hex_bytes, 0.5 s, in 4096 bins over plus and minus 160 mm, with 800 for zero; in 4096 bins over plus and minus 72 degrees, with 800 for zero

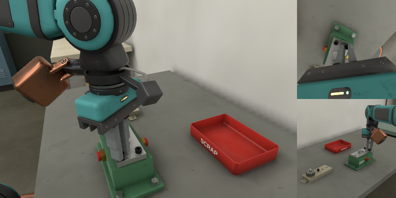R -66 232 293, 0 100 0, -50 0 -87, 11. Camera 323, -3 42 91, 100 7 0

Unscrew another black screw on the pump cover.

7FF8048057FF8017FCFFF
